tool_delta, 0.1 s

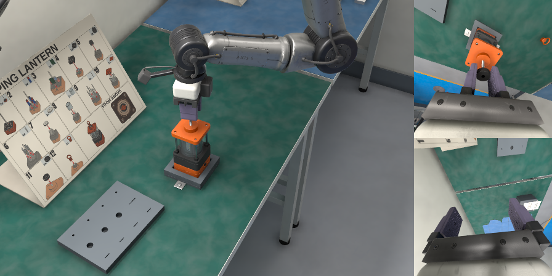R -445 657 725, 0 100 0, 88 0 -47, 94. L -44 845 955, 0 100 0, 23 0 97, 25. Base. Camera 1046, -1 70 71, 100 1 0

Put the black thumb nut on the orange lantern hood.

R500500500 L500500502500500500494 B500500500
